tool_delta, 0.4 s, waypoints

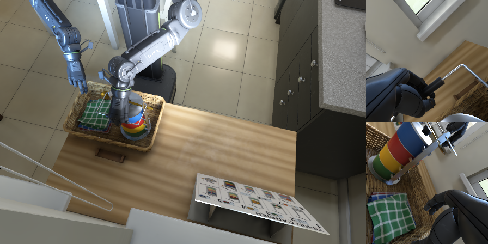R -387 898 577, -16 98 -15, 36 -9 -93, 56, tips 12 5 104, 20 73 105, 5 74 105, -8 34 55, -18 33 50. L -196 817 385, 1 100 0, 22 -1 98, 0, tips 15 -38 103, 20 -49 106, 5 -41 103, -9 -36 47, -19 -35 43. Base. Camera 1069, 4 91 42, 100 -4 0

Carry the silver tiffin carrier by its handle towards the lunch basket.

R500500500500500500501t500500500i500500500m500500500r500500499l500500500 L500502500500500500537t498523502i500483498m500476501r500503505l501502506 B500500500
